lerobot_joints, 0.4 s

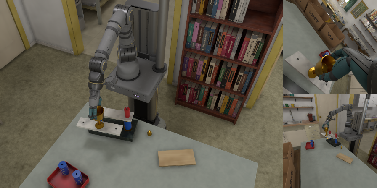R joints -34 3 -28 107 6 33 -8, 509 75 1050, 1 0 -100, 98 18 1, 51, tips 13 7 105, 19 69 105, 4 70 105. Torso joints 530. Base. Camera 1100 560 1954, -63 -28 -73, -41 91 0
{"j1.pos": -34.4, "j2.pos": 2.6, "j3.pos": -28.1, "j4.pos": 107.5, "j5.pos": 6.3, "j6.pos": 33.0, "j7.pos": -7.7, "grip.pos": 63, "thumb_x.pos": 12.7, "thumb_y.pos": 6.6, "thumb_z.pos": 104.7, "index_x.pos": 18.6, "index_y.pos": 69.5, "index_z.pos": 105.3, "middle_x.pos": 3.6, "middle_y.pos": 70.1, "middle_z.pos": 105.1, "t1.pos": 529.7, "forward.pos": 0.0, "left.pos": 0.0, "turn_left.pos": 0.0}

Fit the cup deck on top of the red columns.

{"j1.pos": -36.0, "j2.pos": -16.1, "j3.pos": -21.5, "j4.pos": 109.2, "j5.pos": -9.8, "j6.pos": 49.1, "j7.pos": 6.5, "grip.pos": 45, "thumb_x.pos": 15.7, "thumb_y.pos": 46.8, "thumb_z.pos": 93.8, "index_x.pos": 17.1, "index_y.pos": 42.1, "index_z.pos": 98.8, "middle_x.pos": 3.7, "middle_y.pos": 53.8, "middle_z.pos": 101.4, "t1.pos": 530.0, "forward.pos": 0.0, "left.pos": 0.0, "turn_left.pos": 0.0}
